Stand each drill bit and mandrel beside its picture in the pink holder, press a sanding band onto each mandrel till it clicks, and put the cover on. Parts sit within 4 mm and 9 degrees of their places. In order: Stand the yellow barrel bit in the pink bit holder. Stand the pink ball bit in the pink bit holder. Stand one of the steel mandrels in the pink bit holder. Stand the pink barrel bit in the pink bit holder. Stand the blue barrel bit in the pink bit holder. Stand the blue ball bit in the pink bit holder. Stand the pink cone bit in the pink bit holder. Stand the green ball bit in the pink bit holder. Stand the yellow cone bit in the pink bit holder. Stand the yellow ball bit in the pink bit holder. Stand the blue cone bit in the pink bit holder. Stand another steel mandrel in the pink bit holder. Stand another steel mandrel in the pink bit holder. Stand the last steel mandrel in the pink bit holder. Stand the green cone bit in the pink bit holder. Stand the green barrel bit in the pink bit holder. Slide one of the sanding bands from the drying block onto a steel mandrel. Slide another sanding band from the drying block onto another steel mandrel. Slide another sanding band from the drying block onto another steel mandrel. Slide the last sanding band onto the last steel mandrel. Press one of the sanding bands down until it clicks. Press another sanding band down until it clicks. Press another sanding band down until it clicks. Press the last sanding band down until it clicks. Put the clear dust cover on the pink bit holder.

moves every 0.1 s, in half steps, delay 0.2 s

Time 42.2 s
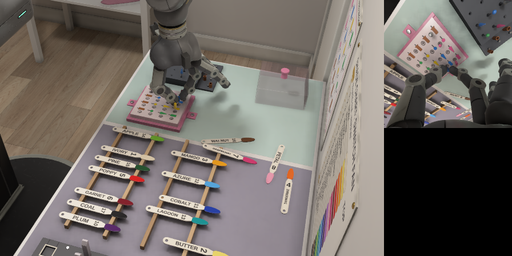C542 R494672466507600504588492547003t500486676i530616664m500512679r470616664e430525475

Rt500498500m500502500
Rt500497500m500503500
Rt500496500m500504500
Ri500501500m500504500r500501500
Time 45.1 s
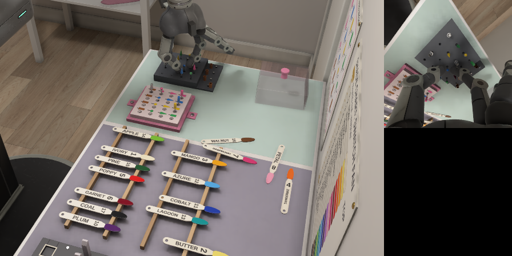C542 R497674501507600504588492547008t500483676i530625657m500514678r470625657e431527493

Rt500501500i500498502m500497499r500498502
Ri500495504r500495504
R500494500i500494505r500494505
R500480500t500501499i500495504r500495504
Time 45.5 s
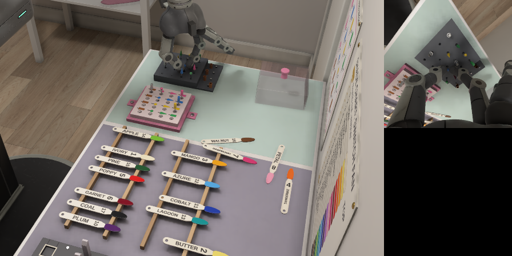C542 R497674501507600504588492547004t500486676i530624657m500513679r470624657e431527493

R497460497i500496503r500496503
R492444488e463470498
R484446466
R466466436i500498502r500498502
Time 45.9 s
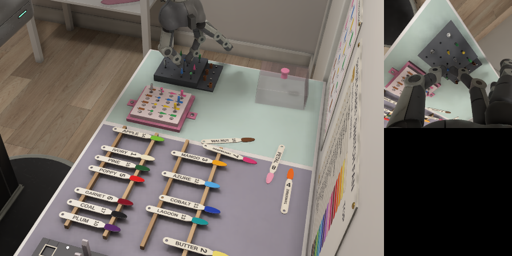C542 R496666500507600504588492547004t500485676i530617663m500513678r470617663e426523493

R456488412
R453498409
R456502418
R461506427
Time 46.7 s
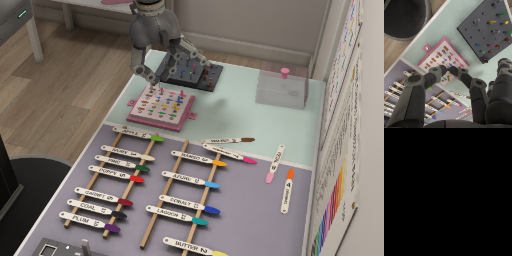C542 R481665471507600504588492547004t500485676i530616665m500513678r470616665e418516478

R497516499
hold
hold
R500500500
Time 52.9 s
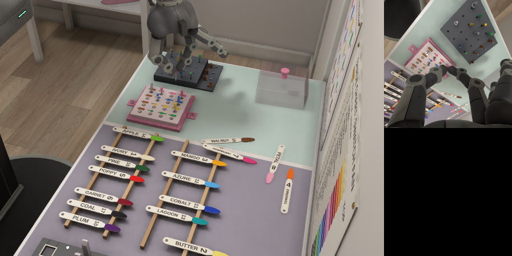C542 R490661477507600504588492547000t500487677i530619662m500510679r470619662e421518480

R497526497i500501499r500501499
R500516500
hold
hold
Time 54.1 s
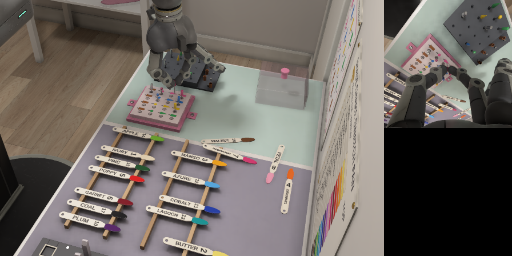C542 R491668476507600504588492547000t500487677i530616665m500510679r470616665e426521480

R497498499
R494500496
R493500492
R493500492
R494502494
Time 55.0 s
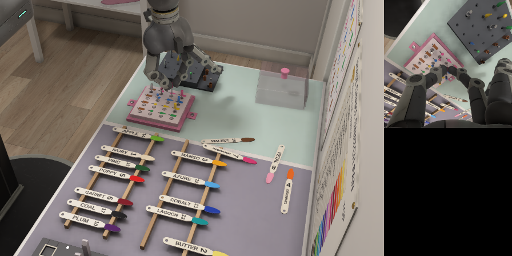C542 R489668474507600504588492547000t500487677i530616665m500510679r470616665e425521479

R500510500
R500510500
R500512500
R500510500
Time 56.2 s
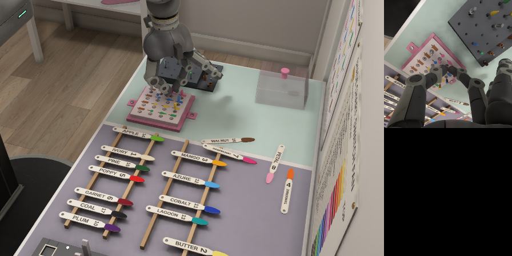C542 R489672474507600504588492547001t500486677i530616664m500511679r470616664e428523480

Rt500495500m500505500
Ri500504497m500505499r500504497
Rt500498499i500507494m500503499r500507494
Ri500508494r500508494
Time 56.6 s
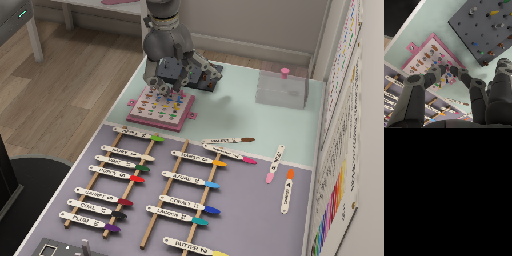C542 R489672474507600504588492547009t500482677i530615666m500514679r470615666e428523480

Ri500506495r500506495
R498496501i500504496r500504496
R498486501
R501474504
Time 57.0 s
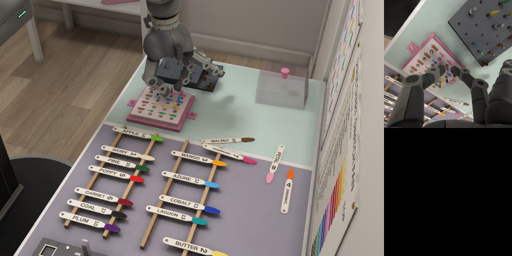C542 R489672474507600504588492547012t500481676i530623658m500516678r470623658e427523480

R512464517
R525462536
R537478557
R546496569
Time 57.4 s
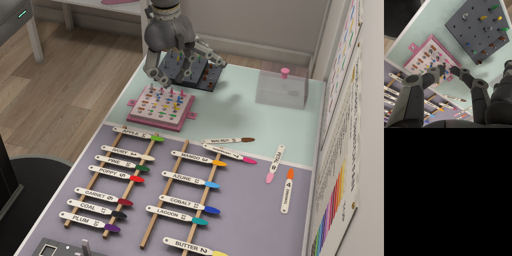C542 R492665478507600504588492547012t500481676i530624657m500516678r470624657e424520482

R544512565
R533522552
R518532527
R507536508
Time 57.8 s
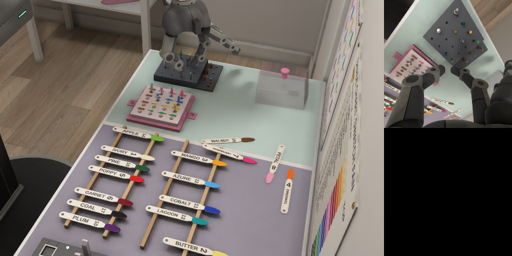C542 R501667492506600503588493547012t500481676i530624657m500516678r470624657e429525489

R501530502
R500520500
R500510500
hold
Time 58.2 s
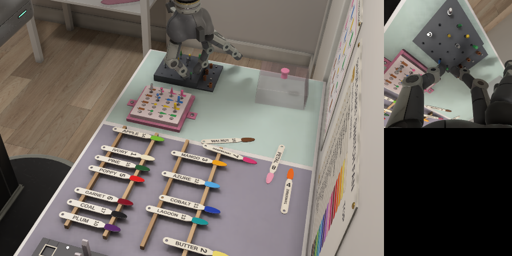C542 R502673493507600504588492547012t500481676i530624657m500516678r470624657e433528490

hold
Rt500501500m500499500
Rt500505500m500495500
hold
Rt500505500m500495500
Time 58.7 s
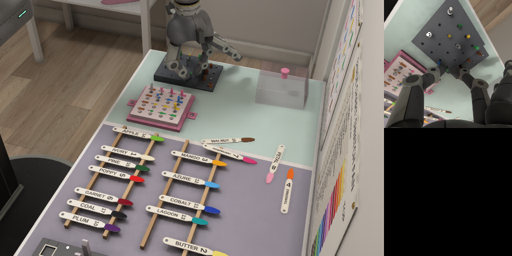C542 R502674493507600504588492547011t500482676i530624657m500516678r470624657e434529490

Rt500505500m500494500
Rt500501499i500498502m500496498r500498502
Ri500496504r500496504
R498492501i500495505r500495505
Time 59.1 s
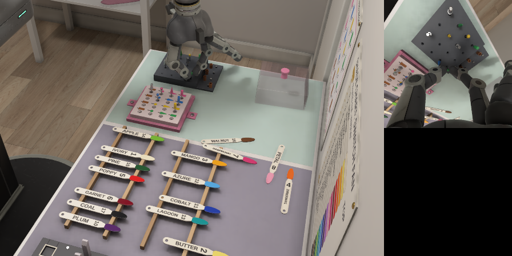C542 R502674493507600504588492547004t500486676i530624657m500512679r470624657e434529490

R500480500i500494505r500494505
R497460497t500502499i500497502m500498499r500497502
R493444492
R479446471i500498501r500498501
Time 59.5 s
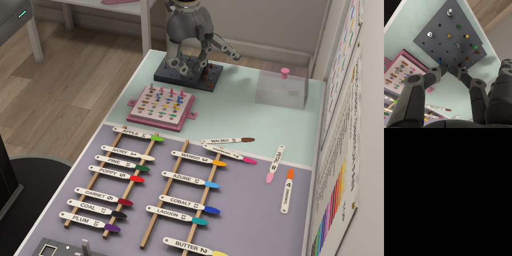C542 R501671493507600504588492547004t500484676i530619662m500512678r470619662e432527490

R460468440
R447486421500500500500e465472468
R443496416e469476466
R441498417e472480463
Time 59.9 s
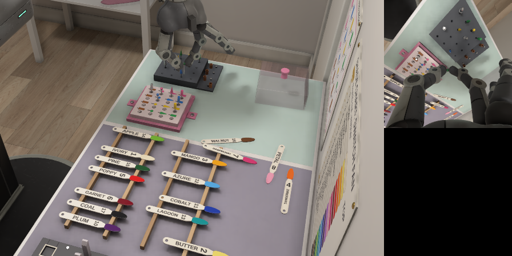C542 R494661481508600504588491547004t500485676i530616663m500512678r470616663e422519484

R444500420e474484463
R450504426e480490467
R457510439
R468520456
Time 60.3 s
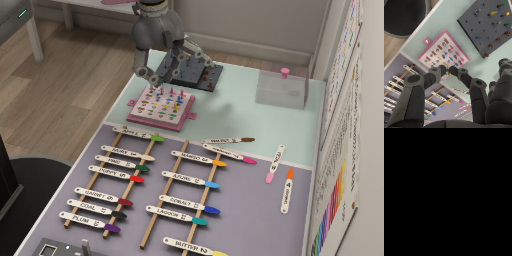C542 R481661464508600504588491547004t500485676i530616664m500512678r470616664e416515476

R482532474
R494534489
R499526496
R500514500
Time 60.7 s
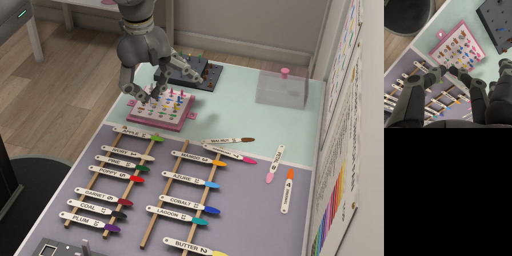C542 R477667457507600504588492547004t500485676i530616664m500512678r470616664e418517471

hold
hold
hold
hold
R497502499
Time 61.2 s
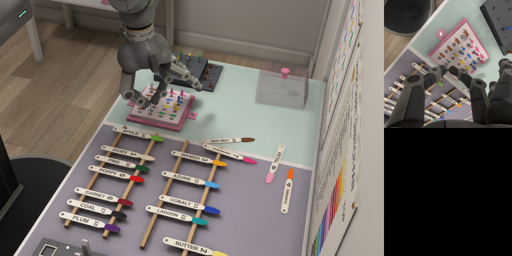C542 R477669457507600504588492547004t500485676i530616664m500512678r470616664e420518471

R497504497
R499508496
R499510496
R501510497
R500510500
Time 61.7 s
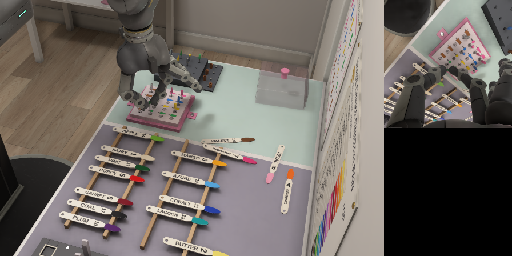C542 R476670457507600504588492547004t500485676i530616664m500512678r470616664e420518471

R500512500
R500512500
R502508499
hold
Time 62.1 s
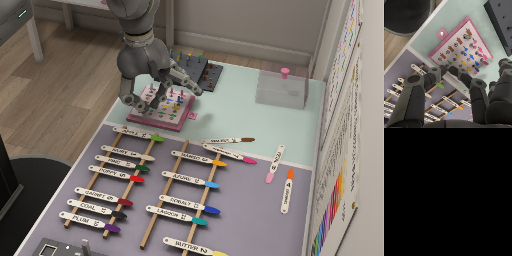C542 R476673457507600504588492547004t500485675i530616664m500512678r470616664e423520470

R500500500
hold
Ri500499501r500499501
Rt500501500m500499500
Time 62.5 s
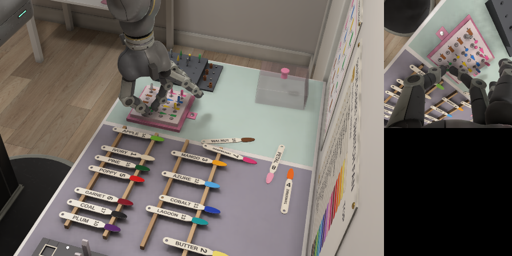C542 R477674457507600504588492547004t500485675i530616664m500512678r470616664e423520470

Rt500499500i500501500m500501500r500501500
Rt500498500i500500499m500502500r500500499
Rt500497500m500502500
Rt500498500
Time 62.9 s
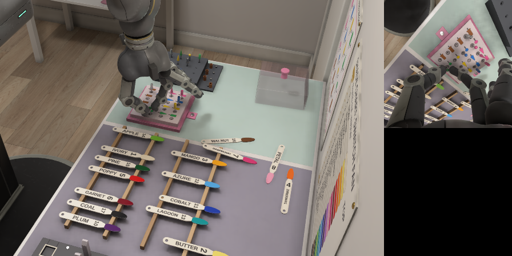C542 R477674457507600504588492547006t500484676i530617664m500513678r470617664e423520470

Rt500499500i500504497m500502500r500504497
R500492500i500506496r500507496
R500480500i500507495r500507495
R501466508m500501500r500505496
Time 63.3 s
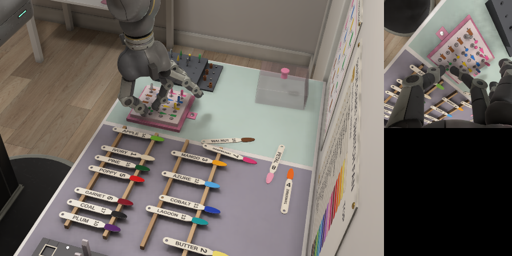C542 R477673457507600504588492547010t500482676i530619661m500515678r470619661e423520470

R505454521i500504497
R514462546r500502498
R523482577
R529496594
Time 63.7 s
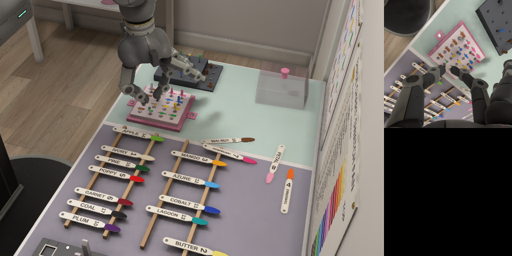C542 R478665462508600504588491547010t500482676i530624657m500516678r470624658e417516474

R530500597
R528500596
R528500596
R527500594
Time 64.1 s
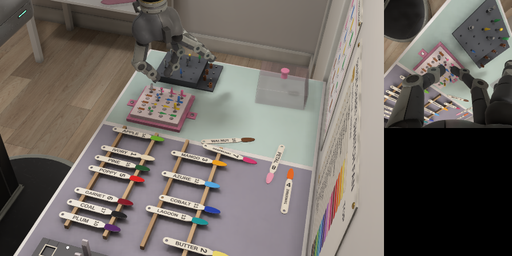C542 R484664480507600503588492547011t500482676i530625657m500516678r470624657e419516482

R528500590
R524504580e512516545
R520510569e514518540
R514520550e518518527
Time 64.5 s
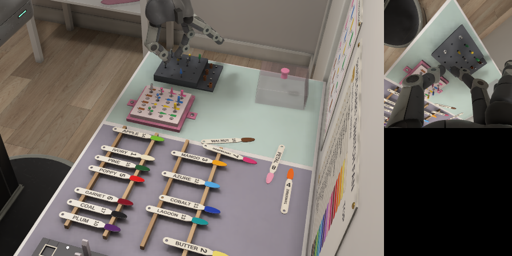C542 R490665502507600503588492547011t500482676i530625657m500516678r470624657e422520495

R507532525e522520515
R503534508e522518507
R501526502
R498514501
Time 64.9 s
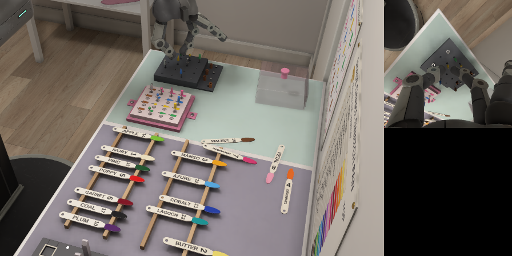C542 R493671509507600503588492547011t500482676i530625657m500516678r470624657e426524499

hold
hold
hold
Rm500499500
Rt500505500m500495500
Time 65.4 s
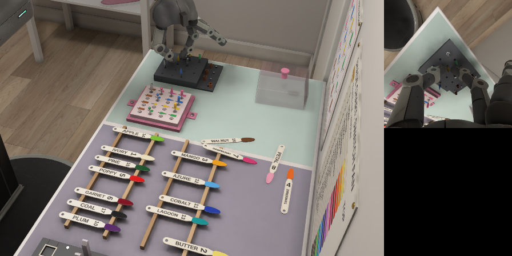C542 R492672510507600504588492547011t500482676i530625657m500516678r470624657e427525499

hold
Rm500495500
Rt500505500m500495500
Rt500505500m500495500
Rt500501499i500498501m500497498r500499501
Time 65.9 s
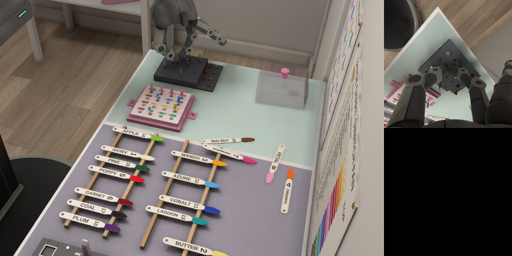C542 R492672510507600504588492547002t500486676i530625657m500511678r470624657e427525499

R500492500i500496504m500497498r500496503
R500478500i500494505r500496504
R500458494t500501499i500494505r500496504
R498440484i500497502r500496504
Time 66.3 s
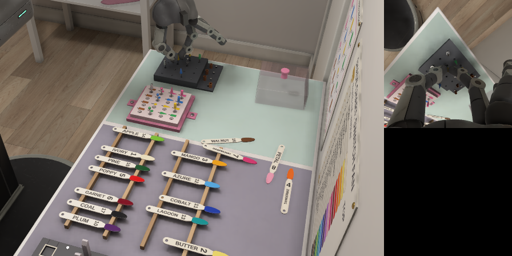C542 R492670510507600504588492547001t500486676i530622659m500511678r470622659e426524499

R492446454r500495504
R486472420501500502500r500498502
R484492395
R485498391r500499500
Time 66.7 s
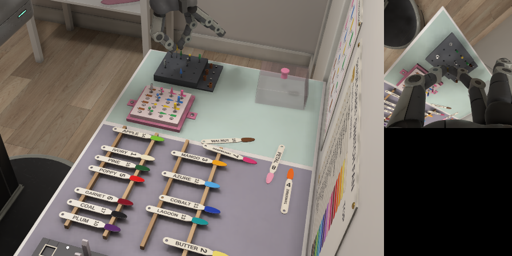C542 R491660500508600504588492547001t500486676i530614666m500511678r470617663e419518493

R481500394r500501499
R482500396
R485502405r500499501
R488506417
